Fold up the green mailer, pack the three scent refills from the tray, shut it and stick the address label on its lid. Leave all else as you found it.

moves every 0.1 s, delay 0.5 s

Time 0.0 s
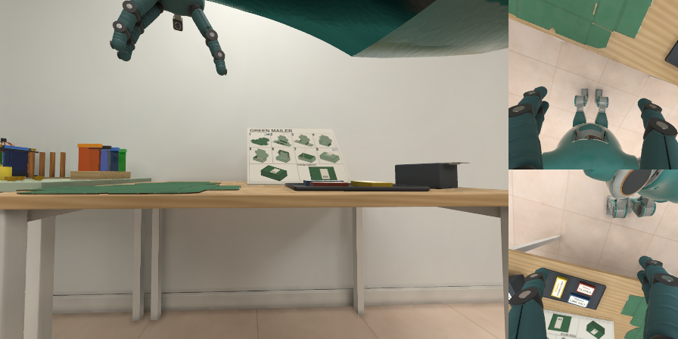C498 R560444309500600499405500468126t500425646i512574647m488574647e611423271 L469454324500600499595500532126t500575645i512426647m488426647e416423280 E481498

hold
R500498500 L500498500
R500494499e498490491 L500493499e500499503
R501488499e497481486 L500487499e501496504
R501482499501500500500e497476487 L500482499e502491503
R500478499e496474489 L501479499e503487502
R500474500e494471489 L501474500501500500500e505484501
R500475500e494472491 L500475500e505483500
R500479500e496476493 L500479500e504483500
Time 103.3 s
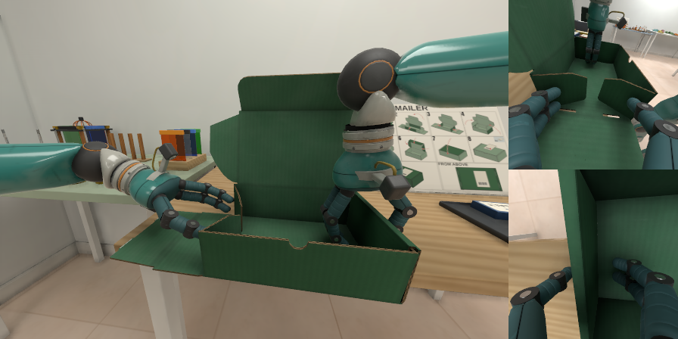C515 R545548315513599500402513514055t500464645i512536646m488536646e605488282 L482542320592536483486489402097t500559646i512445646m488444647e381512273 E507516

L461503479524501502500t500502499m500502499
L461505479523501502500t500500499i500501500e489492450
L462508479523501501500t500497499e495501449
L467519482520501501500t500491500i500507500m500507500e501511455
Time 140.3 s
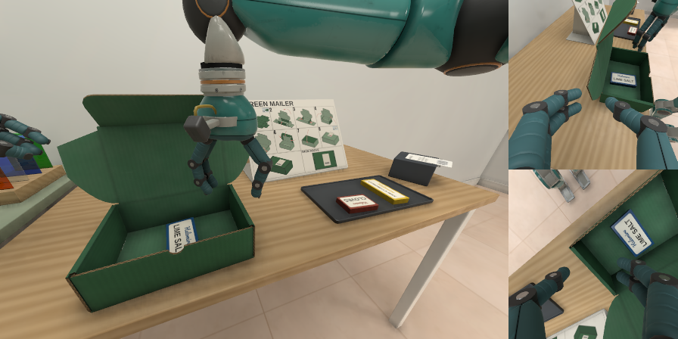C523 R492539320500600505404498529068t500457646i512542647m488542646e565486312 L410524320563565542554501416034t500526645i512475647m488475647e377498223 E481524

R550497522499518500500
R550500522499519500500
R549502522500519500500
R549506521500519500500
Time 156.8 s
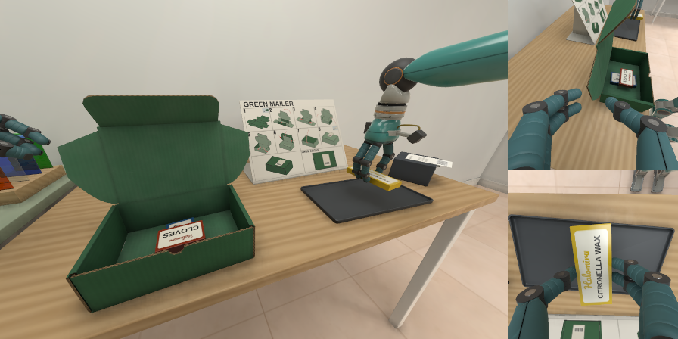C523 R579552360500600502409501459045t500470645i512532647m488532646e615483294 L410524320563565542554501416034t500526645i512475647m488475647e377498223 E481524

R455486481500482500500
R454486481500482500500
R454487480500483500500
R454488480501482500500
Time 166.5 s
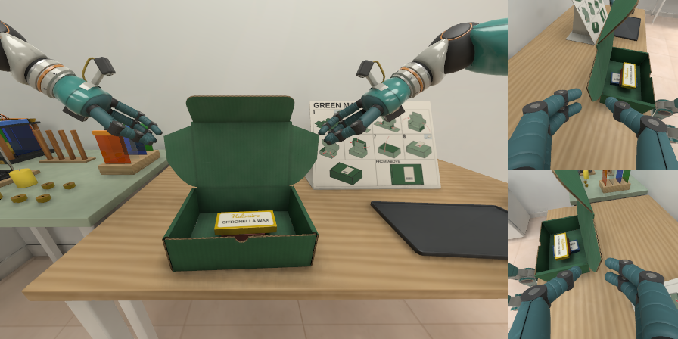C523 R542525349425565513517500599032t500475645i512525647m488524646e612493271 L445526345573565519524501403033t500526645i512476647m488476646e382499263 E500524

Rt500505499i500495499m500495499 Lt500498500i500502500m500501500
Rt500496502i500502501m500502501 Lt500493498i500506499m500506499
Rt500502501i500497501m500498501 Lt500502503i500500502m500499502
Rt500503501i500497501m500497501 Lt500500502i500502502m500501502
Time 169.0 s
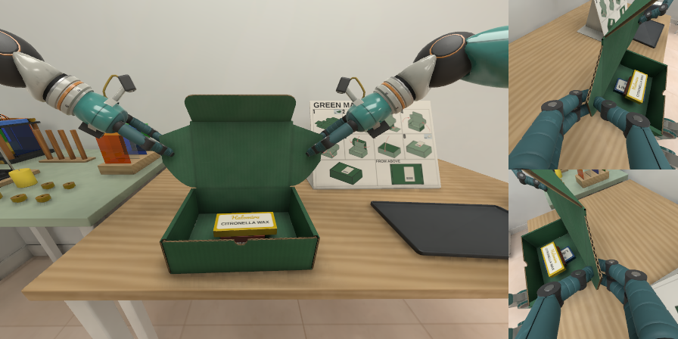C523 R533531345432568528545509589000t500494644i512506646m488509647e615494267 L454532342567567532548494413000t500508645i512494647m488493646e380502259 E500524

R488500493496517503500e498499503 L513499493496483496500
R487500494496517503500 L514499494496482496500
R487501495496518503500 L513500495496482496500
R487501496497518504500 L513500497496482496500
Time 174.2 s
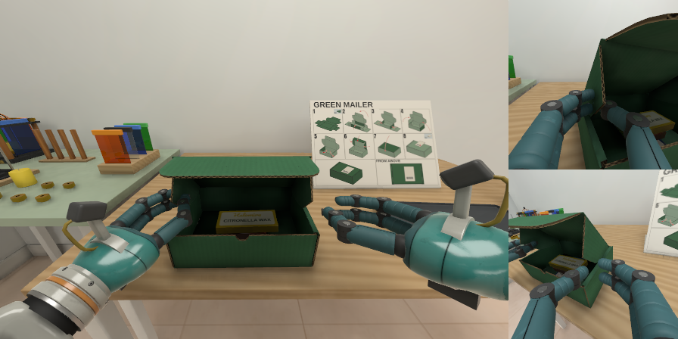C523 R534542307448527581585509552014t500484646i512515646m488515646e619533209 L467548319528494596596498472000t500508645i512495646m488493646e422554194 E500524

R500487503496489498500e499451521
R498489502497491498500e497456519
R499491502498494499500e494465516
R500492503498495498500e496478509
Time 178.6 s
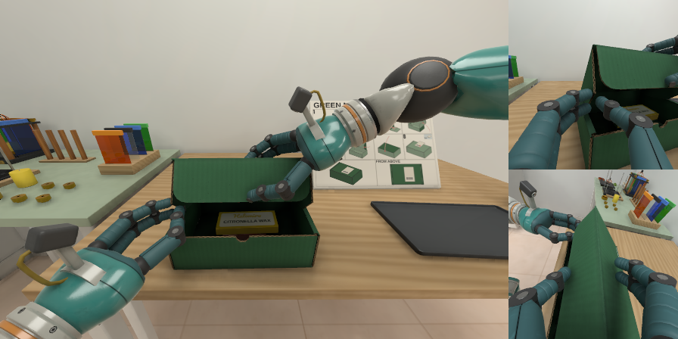C523 R500534319417554515499471596063t500459645i512539646m488540647e612494270 L467548308528495596596498472006t500513646i512490647m488489646e424553185 E500524

Rt500503500 L466493510483503501500e419465537
Rm500497500 L471492519482503501500e425458551
L481493531481503501500e439457567
L489494540481502501500t500507500i500494500m500493500e454456576
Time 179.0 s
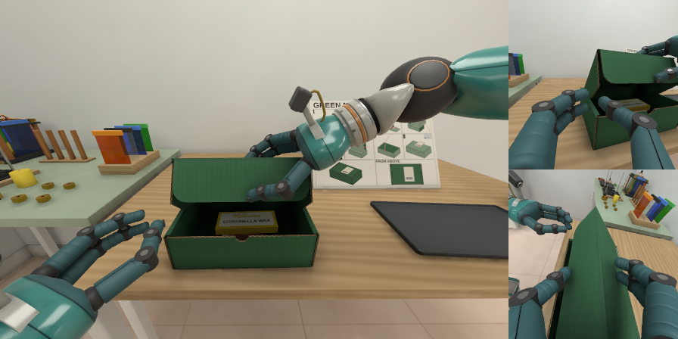C523 R500534319417553515499471596063t500459645i512539646m488540647e612494270 L460547301529500596596497471014t500516646i512485647m488485646e419548175 E500524

L493494544481502501500t500515500i500485500m500485500e468454577
Rm500497500 L495495546481502501500t500517500i500483500m500483500e480454574
L499496546481503501500
L505496545481503501500
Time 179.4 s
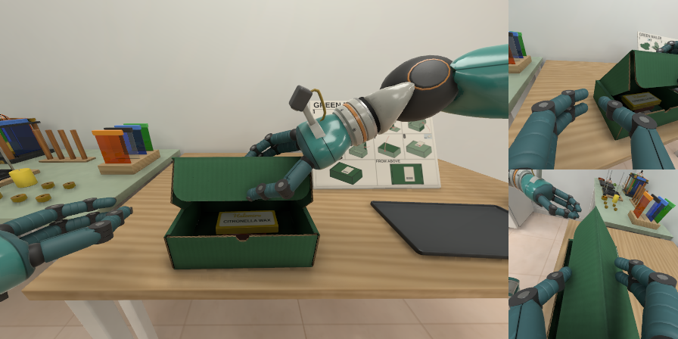C523 R501533319417554515499471596062t500460645i512539646m488540647e612494270 L447544307533524591594491468014t500516646i512485647m488485646e384534192 E500524

L512496544481502501500
L518498542481502501500
Rt500502501m500496500 L522499541481503501500
L524501540482503501500
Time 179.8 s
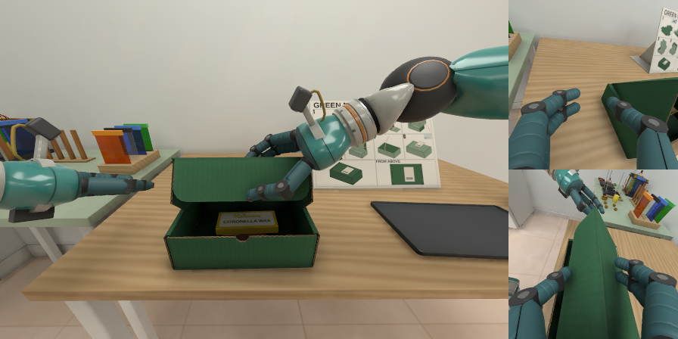C523 R500534319417553515499471596062t500460645i512539646m488540647e612494270 L444543326535549580593484468043t500531646i512471647m488471646e370515225 E500524

L527502537482503500500
L530503530481503500500
Rt500502500 L535505519481503501500
L539507509482502501500
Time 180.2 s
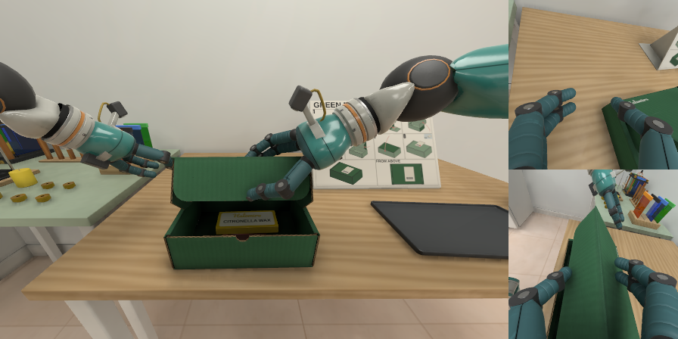C523 R500533319417554515499471596062t500460645i512539646m488540647e612494270 L450543344537570561593477471050t500534646i512467647m488467646e375503252 E500524

Rt500502499 L542509503482502501500
L543510501482502502500
L542510501483502502500
L539511500485502501500
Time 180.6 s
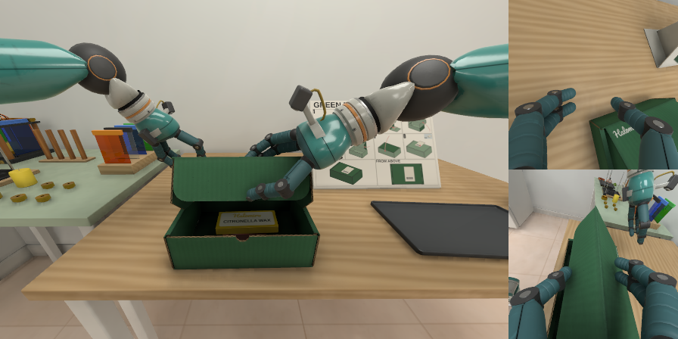C523 R501533319417554515499471596062t500460646i512539646m488539647e612493270 L463544358539585537591470473050t500534646i512467647m488467646e394500274 E500524

L531515498489502501500
L524520498493501501500
L520522499495500500500
L516517495496500500500
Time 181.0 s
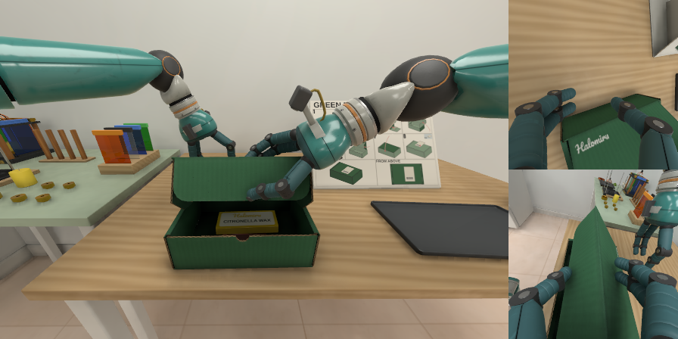C523 R501533319417554515499471596062t500460646i512539646m488539647e612493270 L482548358538592511591465478050t500534646i512467647m488467646e417497287 E500524

L509509488
R499504502m500496499 L502505484
R499511506 L499504482e467514496
R500516509499500499500 L501503486e477508497
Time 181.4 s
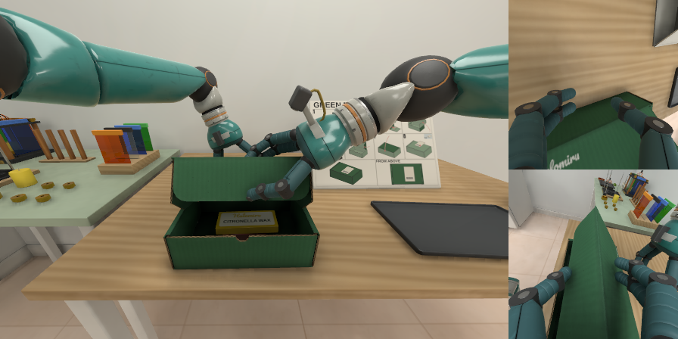C523 R500533319417554515499471596062t500460645i512539646m488539647e612494270 L495556357537593495591463481050t500534646i512467647m488467646e442494292 E500524

R500518510m500497500 L501502493e490503498
R500520508499501497500
R500521504502502494500 Lt500501500
R500516496505503493500t500505500
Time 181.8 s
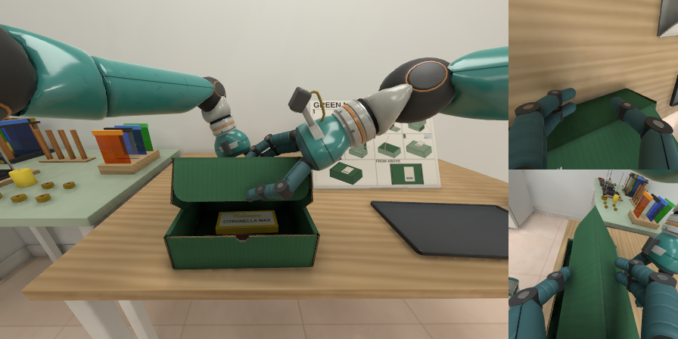C523 R500534320417553515499471596062t500460645i512539646m488539646e612494270 L498559351537593493591463482050t500534646i512467647m488467646e443497291 E500524

R501512490507503493500e501487503 Lt500502500
R501509489502502494500t500505500e500489504
R501506492491501497500e497493505
R501504494482500499500i500499500m500496500
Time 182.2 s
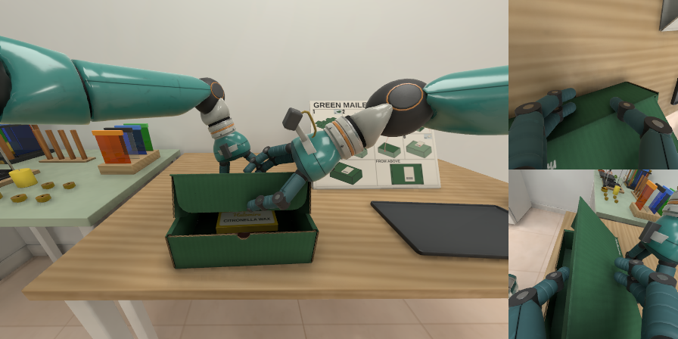C523 R500542323420557516499472596063t500458645i512539646m488538646e609496272 L498560349537593493591463483049t500533646i512467647m488467646e437499290 E500524

R501502496480500499500t500506499i500496500m500492500
R500505495482500499500t500507499m500491500
R501512494485500500500i500496500
R501519494492501500500t500508499
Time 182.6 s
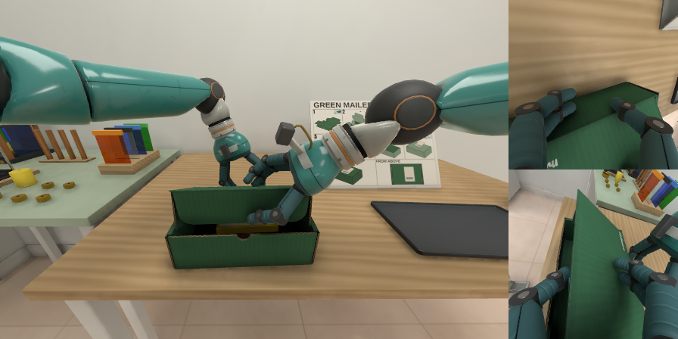C523 R500545319425563522499466594065t500459646i512539646m488545646e609492273 L498560349537593493591463483050t500534645i512467647m488467646e437499290 E500524

R501523495502501499500t500510499i500497500m500485501
R501520496505500499500
Rt500498500i500505500m500491500
Rt500496501m500493500
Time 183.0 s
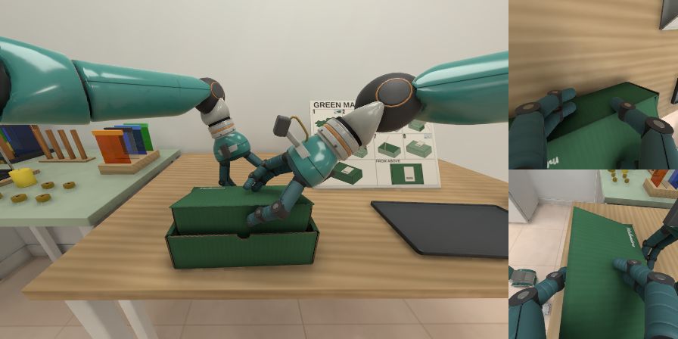C523 R500545317425566507499489599068t500458646i512536646m488550646e607491275 L498560349537593493591463483050t500534645i512467647m488467646e437499290 E500524

Rt500495501
Rt500495501m500494500
R501510499t500495501m500494500
R501511499t500495501m500493500
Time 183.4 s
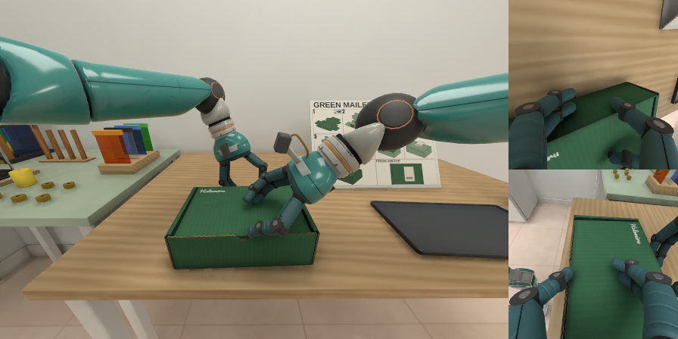C523 R500550316425566509499485599057t500464645i512533646m488543647e607494274 L498560349537593493591463483051t500535645i512467647m488467646e437499290 E500524

Rt500495501
R501512498t500495501 Lt500499500
Rm500493500
Rt500495501
hold
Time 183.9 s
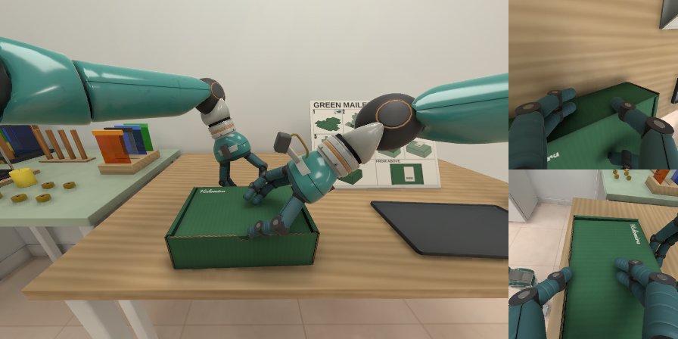C523 R500550316425566509499486599061t500462645i512538646m488541646e607494274 L498560348537593493591463483051t500535645i512467647m488467646e437499290 E500524

Rt500494502m500493501
hold
Rm500492500
Rm500493500
R500510497 L500498503
R500504497m500493500 L499495508
R506492495t500494500 L498486511
R515475491 L494473512
R515469493t500499499m500500499 L492464511
R508485495t500504499m500504499 L491462510
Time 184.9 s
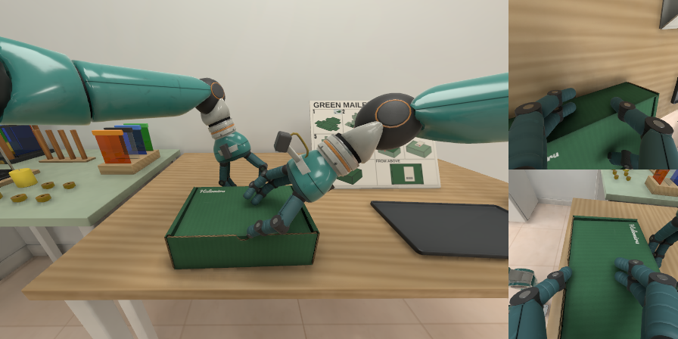C523 R500550317425565509499486599062t500460646i512538646m488540647e607494274 L498560349537593493591463483050t500534645i512467647m488467646e437499290 E500524

Rm500505500 L493464507
Rm500504500 L496463504
Rt500502500 L499461501
L500460499
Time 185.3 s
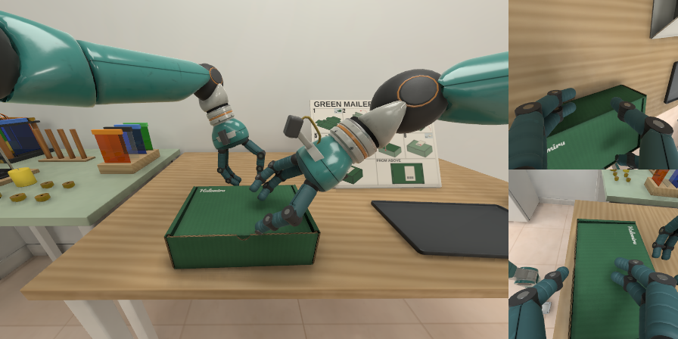C523 R504542314426566509499486599064t500455646i512538646m488533647e611490273 L497551353537593493591463482050t500534645i512467647m488467646e439494291 E500524

Rm500501500 L501469499
L501487500
L500499500
hold
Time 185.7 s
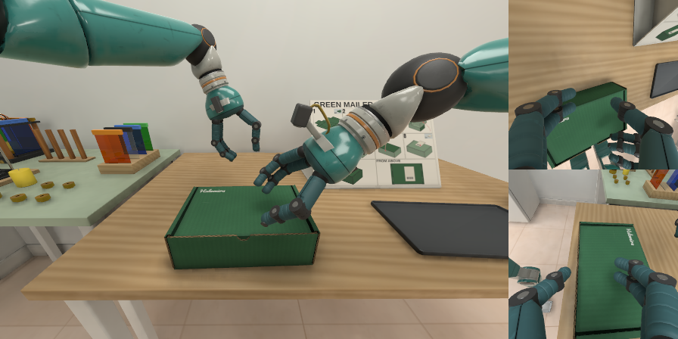C523 R505541313426566508499486599062t500459645i512538646m488538647e613488271 L494534356537593493591463482050t500534645i512467647m488467646e439485293 E500524

hold
hold
B498497500
B497494501
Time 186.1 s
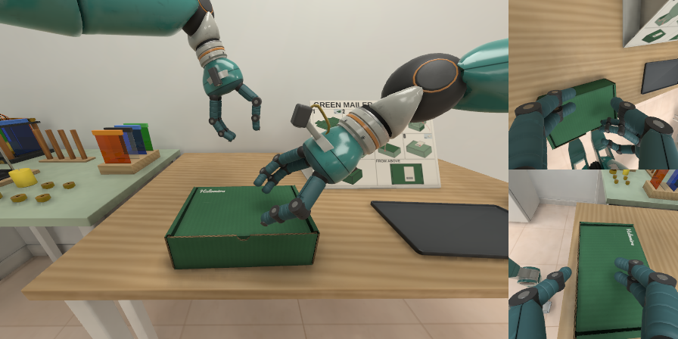C523 R505541313426566508499486599062t500460646i512538646m488539646e613488271 L495524356537593493591463482050t500534645i512467647m488467646e439479294 E500524

B495491501
B493488501
B492485502
B491482503
B489479503
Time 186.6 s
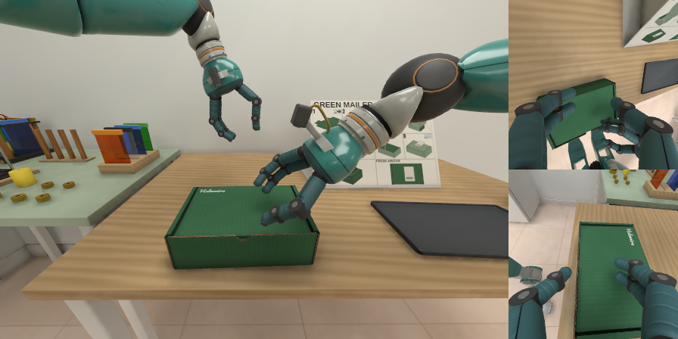C523 R505541313426567508499486599062t500460646i512538646m488539646e613488271 L495524356537593493591463482050t500534645i512467647m488467646e440479294 E500524

B487477502
B486474502
B485472503
R501500500 B484470504
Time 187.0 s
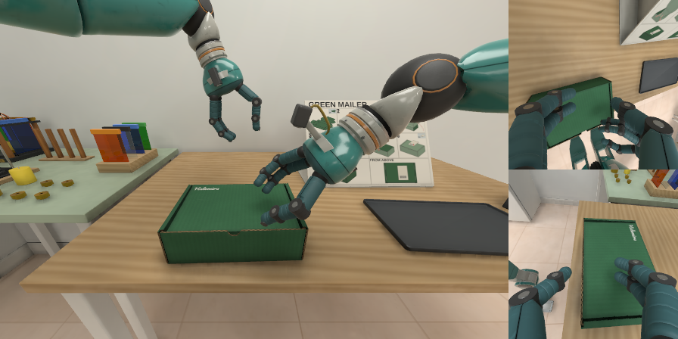C523 R505541313426567508499486599062t500460646i512538646m488539646e613488271 L495524356537593493591463482050t500534645i512467647m488467646e439479294 E500524

B482468504
B481466504
B481465504
B481464504
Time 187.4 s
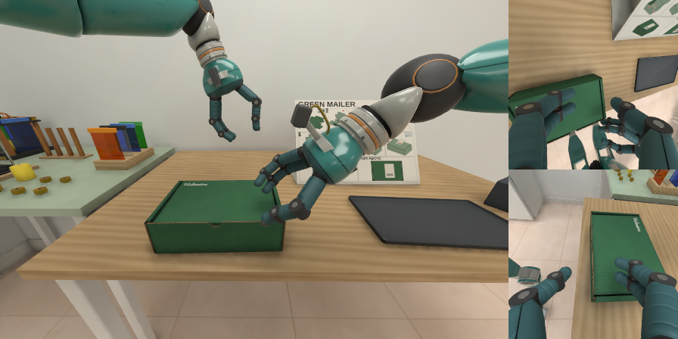C523 R505541313426567508499486599062t500460646i512538646m488539646e613488271 L495524356537593493591463482050t500534645i512467647m488467646e439479294 E500524

B480463505
B479462505
B479461505
B479460504
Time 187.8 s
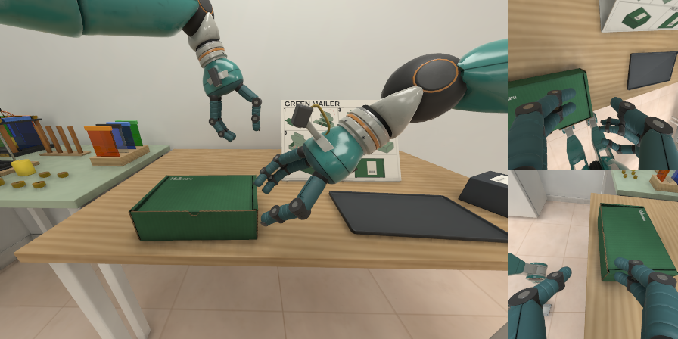C523 R505541313426566508499487599062t500460646i512538646m488539646e613488271 L495524356537593493591463482050t500534645i512467647m488467646e439479294 E500524

B479460504
B479461505
B479462505
B479462504
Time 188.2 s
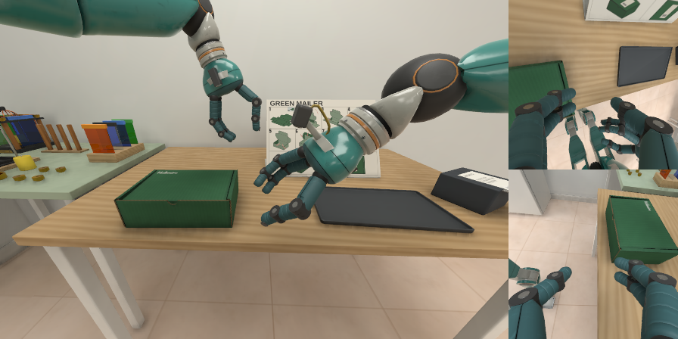C523 R505541313426566508499487599062t500460646i512538646m488539646e613488271 L495524356537593493591463482050t500534645i512467647m488467646e439479294 E500524

B480463504
B481464504
B481466504
B482467504
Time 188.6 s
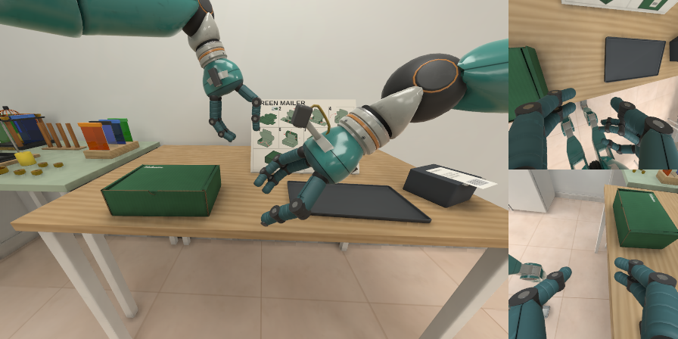C523 R505541313426566508499487599062t500460646i512538646m488539646e613488271 L495524356537593493591463482050t500534645i512467647m488467646e439479294 E500524

B483469504
B484471504
B485473503
B487475503
